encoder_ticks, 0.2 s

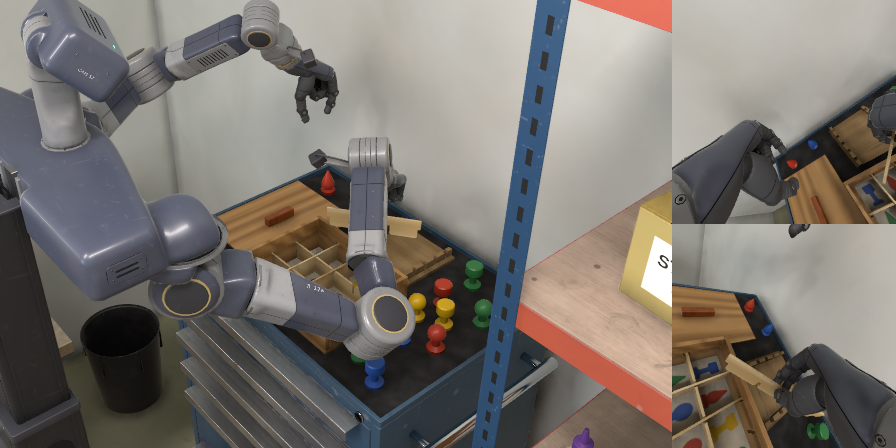R joints 30 68 -63 88 56 -76 11, 574 -74 150, 2 1 -100, 82 57 3, 0, tips 15 39 124, 24 53 125, 6 53 125, -10 42 56, -22 41 51. L joints 25 94 -61 83 60 -97 49, 579 106 297, 0 0 -100, -100 0 0, 24, tips 15 -20 124, 15 -74 125, 6 -43 74, -10 -40 66, -22 -39 60. Torso joints 686. Base. Camera -350 -1043 1090, 53 62 -58, 76 -65 0
2390,2819,1334,3050,2689,1179,2179,0,15,39,124,24,53,125,6,53,125,-10,42,56,-22,41,51,2338,3121,1358,2991,2726,944,2600,24,15,-20,124,15,-74,125,6,-43,74,-10,-40,66,-22,-39,60,686,0,0,2048

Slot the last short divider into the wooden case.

2435,2810,1336,3079,2774,1176,2057,0,17,52,119,22,46,123,6,47,122,-10,42,56,-21,41,52,2338,3121,1357,2991,2726,944,2600,24,15,-19,125,15,-74,125,6,-44,73,-10,-40,66,-21,-39,60,685,0,0,2048
